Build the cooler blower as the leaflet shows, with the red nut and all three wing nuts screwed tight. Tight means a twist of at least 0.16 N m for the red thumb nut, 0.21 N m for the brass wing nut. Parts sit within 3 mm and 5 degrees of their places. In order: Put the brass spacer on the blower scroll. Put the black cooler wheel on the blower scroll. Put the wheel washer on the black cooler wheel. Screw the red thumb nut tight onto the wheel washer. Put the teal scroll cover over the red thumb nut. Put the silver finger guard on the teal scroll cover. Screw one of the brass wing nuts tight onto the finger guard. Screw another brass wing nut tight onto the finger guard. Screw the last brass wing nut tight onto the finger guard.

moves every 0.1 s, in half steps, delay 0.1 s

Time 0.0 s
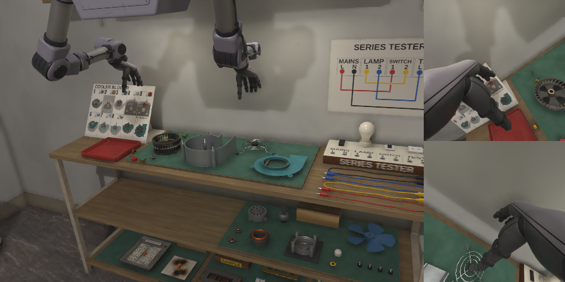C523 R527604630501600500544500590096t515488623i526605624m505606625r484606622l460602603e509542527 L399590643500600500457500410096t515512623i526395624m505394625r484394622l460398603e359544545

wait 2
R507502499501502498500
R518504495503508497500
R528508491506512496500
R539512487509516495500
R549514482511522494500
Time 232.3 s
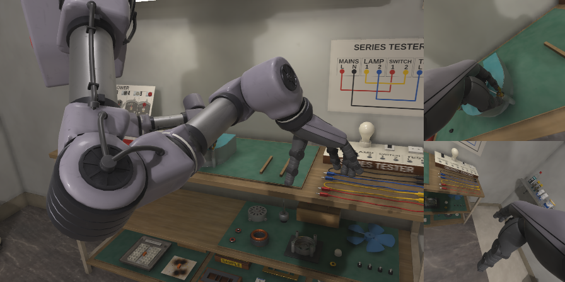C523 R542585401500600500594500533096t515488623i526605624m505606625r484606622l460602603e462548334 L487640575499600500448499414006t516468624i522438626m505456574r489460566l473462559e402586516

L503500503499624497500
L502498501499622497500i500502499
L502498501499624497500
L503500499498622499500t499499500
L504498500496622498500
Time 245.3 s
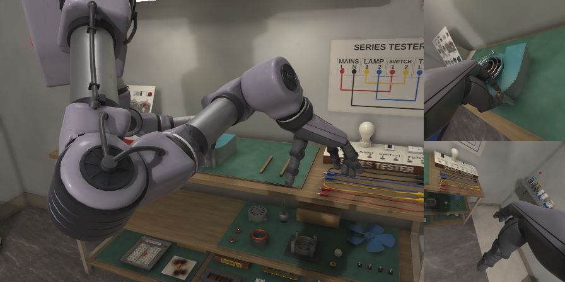C523 R542585401500600500594500533096t515488623i526605624m505606625r484606622l460602603e462548334 L487641575500600500512500401006t516468624i522439626m505456574r489460566l473462559e417587511

L500498504500626500500t499500500
L502498505500626500500t498500500
L503498503501626498500
L504500502501622498500t498499500
L504500502499624497500
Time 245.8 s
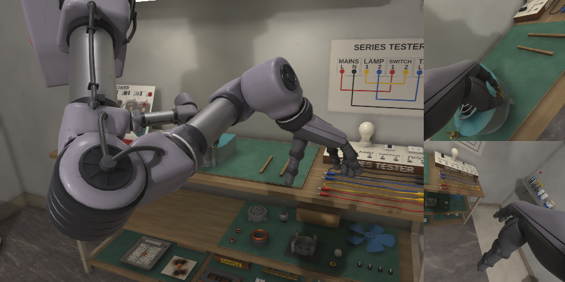C523 R542585401500600500594500533096t515488623i526605624m505606625r484606622l460602603e462548334 L487641575499600501417499445006t515468625i522438626m505456574r489460566l473462559e395584525

L504498502498624499500
L504498500498624499500i500502499
L505498498498626499500
L505498498496626498500
L503498497496624498500t501499499
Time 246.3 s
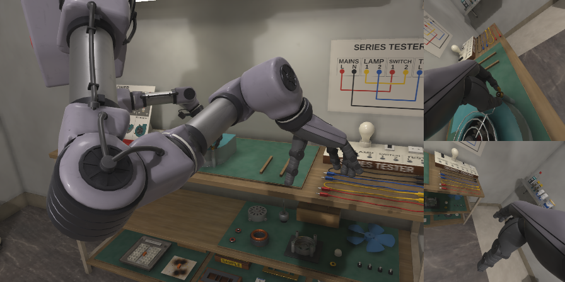C523 R542585401500600500594500533096t515488623i526605624m505606625r484606622l460602603e462548334 L488641575499600501413499549006t514468625i522439625m505456574r489460566l473462559e400576551

L503498497498624499500
L502496495497610501500
L501490498497526501500t500499500
L499484502497438501500i500502500
L492484503499390502500t499497500i500500501
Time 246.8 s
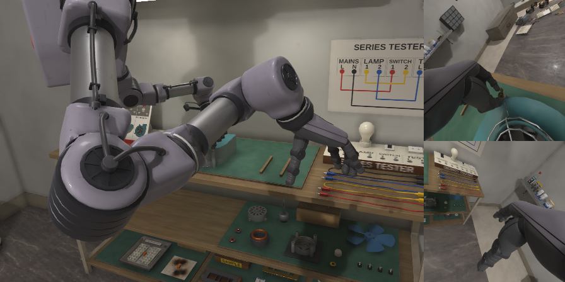C523 R542585401500600500594500533096t515488623i526605624m505606625r484606622l460602603e462548334 L488640575500600501442499581005t515468624i522440625m505456574r489460566l473462559e410575555

L496484500500380500500t500499500
L500486500499380497500t500501500i500499500
L498490499500378496500t500501500
L498496499502378496500
L499498497503378499500
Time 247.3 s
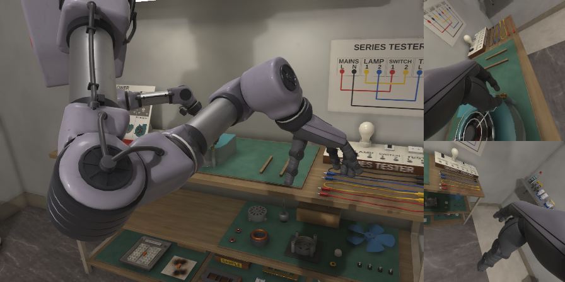C523 R542585401500600500594500533096t515488623i526605624m505606625r484606622l460602603e462548334 L487637576499600499401499487005t515468624i522440626m505456574r489460566l473462559e391579540

L499498497503376499500
L499498497504378500500
L499500497504376502500
L500502496502378501500
L500504496502378501500
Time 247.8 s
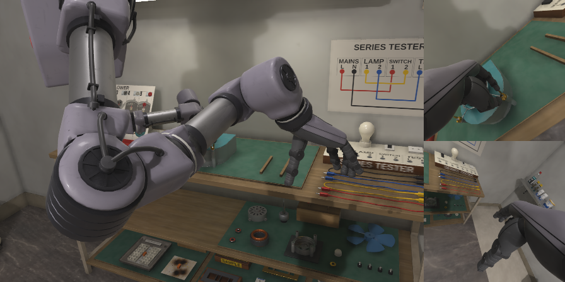C523 R542585401500600500594500533096t515488623i526605624m505606625r484606622l460602603e462548334 L487637575501600499467499405005t515468624i522439626m505456574r489460566l473462559e406587514

L500510496501376503500
L502518495501376503500
L503522497502384505500
L501514498502424505500
hold
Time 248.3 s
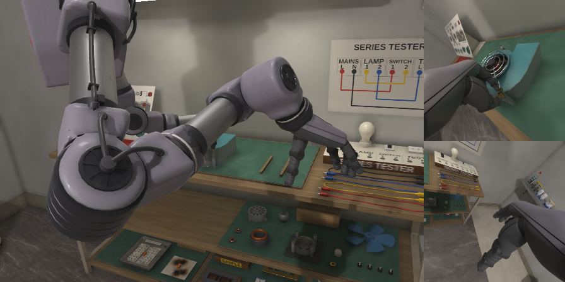C523 R542585401500600500594500533096t515488623i526605624m505606625r484606622l460602603e462548334 L487641574501600501559500420005t515468624i522439626m505456574r489460566l473462559e430586514

L497502497499494502500
L501500498
hold
hold
hold
L499502502500550500500
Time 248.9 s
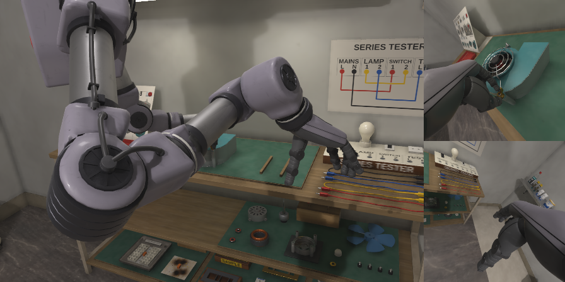C523 R542585401500600500594500533096t515488623i526605624m505606625r484606622l460602603e462548334 L487641574500600500562500421005t515468624i522439626m505456574r489460566l473462559e431585514

L500502504500598500500
L495502502500620500500
L498498504500622500500
L500498504501624498500
L500500504501624498500
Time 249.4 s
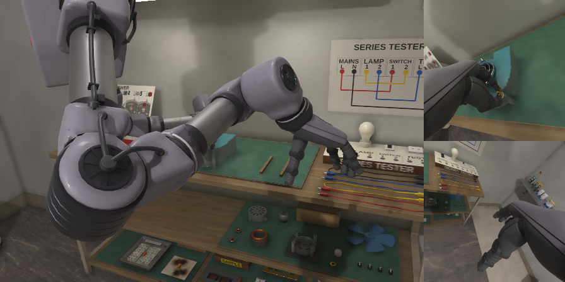C523 R542585401500600500594500533096t515488623i526605624m505606625r484606622l460602603e462548334 L487641575499600500479499402006t516468624i522439626m505456574r489460566l473462559e407587513

L503500503501626498500
L504498502499622497500
L504498502499622497500t499499500i500502500
L504498502499624497500t499499500
L504498500496624498500
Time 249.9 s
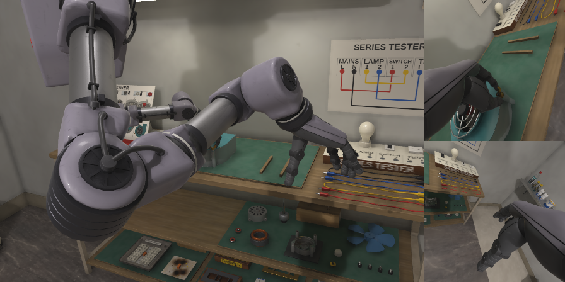C523 R542585401500600500594500533096t515488623i526605624m505606625r484606622l460602603e462548334 L487641576499600501403499474006t515468624i522439626m505456574r489460566l473462559e392580537

L503498499496626498500
L503498497496624498500i500502499
L503498497498626499500
L503498497497622501500t500499500
L502496495497608501500
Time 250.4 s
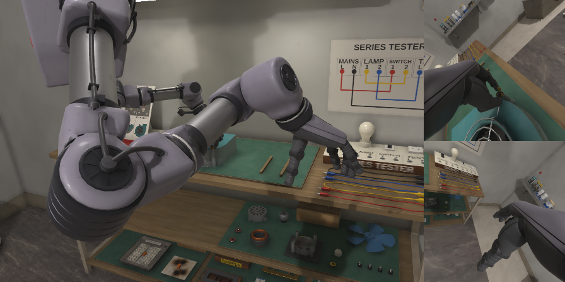C523 R542585401500600500594500533096t515488623i526605624m505606625r484606622l460602603e462548334 L488641575500600502434499575006t515468625i522439626m505456574r489460566l473462559e411575554

L501490498497526501500
L497486501497436501500t499498499
L492484503499388502500t499497499i500499500
L496484500498376499500t500499500
L500486500499378497500t500501500
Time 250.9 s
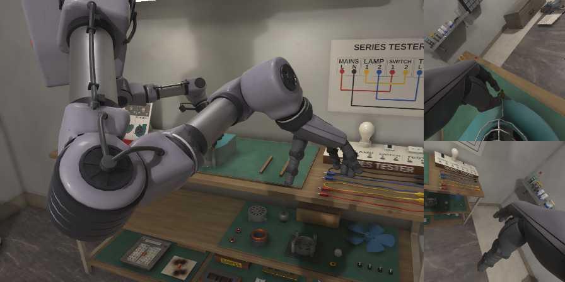C523 R542585401500600500594500533096t515488623i526605624m505606625r484606622l460602603e462548334 L488638576499600501419498559004t514467624i522440625m505456574r489460566l473462559e399575553

L498490499499376497500
L496494498502378496500
L497498497503376497500t501500500
L497500497503376499500
L499498497502378501500
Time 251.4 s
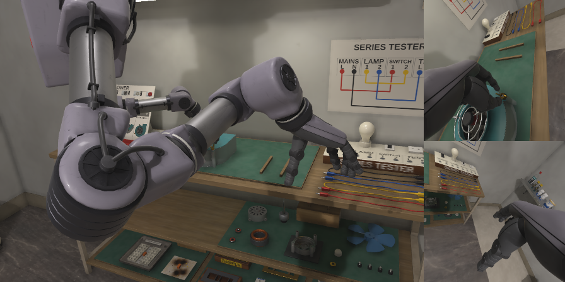C523 R542585401500600500594500533096t515488623i526605624m505606625r484606622l460602603e462548334 L487637575500600499411499455005t515468624i522439625m505456574r489460566l473462559e393583528

L501498498502374501500
L500502496504376502500
L500506496504376502500
L502510496502376501500
L502516496501374503500
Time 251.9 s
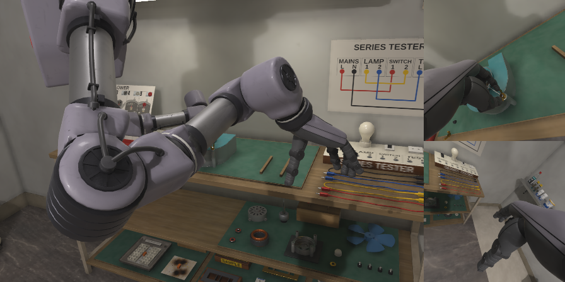C523 R542585401500600500594500533096t515488623i526605624m505606625r484606622l460602603e462548334 L486638575501600499500499400005t515468624i522440625m505456574r489460566l473462559e417587511

L500524496500386504500i500499501
L501516498503426503500
hold
L497500497499494502500
hold
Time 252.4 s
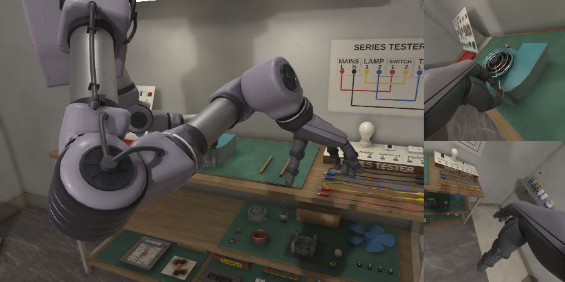C523 R542585401500600500594500533096t515488623i526605624m505606625r484606622l460602603e462548334 L487641574500600501561500421005t515468624i522439626m505456574r489460566l473462559e431585514

hold
hold
hold
L499502502500542500500i500501500
L500502504500586500500t500494499i499507498r500500499
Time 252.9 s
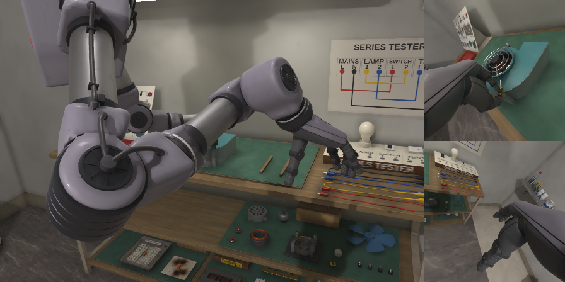C523 R542585401500600500594500533096t515488623i526605624m505606625r484606622l460602603e462548334 L487641574500600500553500415005t515468624i522440626m505456574r489460566l473462559e429586513

L495502502500604500500t500499500i500502500r500500501
L498498504500608500500t500497499i500504498r500500501
L500500504501608498500t500491497i499510496m500500498r500500498l500500498
L501500503501606498500t500485495i499515494m500500497
L501498503501606498500t501482494i499518493m500500497r500500497l500500497
